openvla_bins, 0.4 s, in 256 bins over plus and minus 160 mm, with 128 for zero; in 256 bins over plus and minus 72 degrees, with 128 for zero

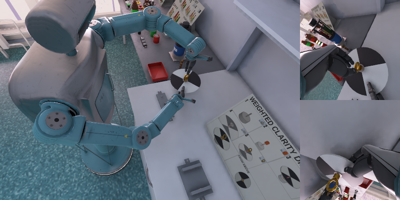R 209 -70 994, 36 -77 53, -5 55 83, 0, tips 15 36 123, 21 49 124, 4 50 124. L 233 -176 958, -9 74 67, -16 65 -74, 13, tips 15 -33 125, 21 -61 125, 4 -61 125. Base. Camera 825, 5 -56 -83

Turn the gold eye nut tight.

128 128 128 128 128 128 0 128 128 128 128 128 128 128 128 128 127 130 129 131 98 83 35 128 128 128 128 128 128 128 128 128 128 128 128
